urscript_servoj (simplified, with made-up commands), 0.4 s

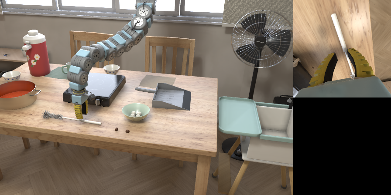R joints -2 14 18 13 27 -33 -106, 664 -234 38, -1 0 -100, 100 -7 -1, 33. Torso joints 314. Base. Camera 1860 350 819, -87 -18 -46, -20 98 0
servoj([-0.0426, 0.2434, 0.3215, 0.2243, 0.4664, -0.5750, -1.8417])
rq_move(164)
set_torso([0.314])
set_base([0.000, 0.000, 0.0000])

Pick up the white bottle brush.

servoj([-0.0531, 0.2463, 0.3111, 0.2201, 0.4488, -0.5701, -1.8865])
rq_move(167)
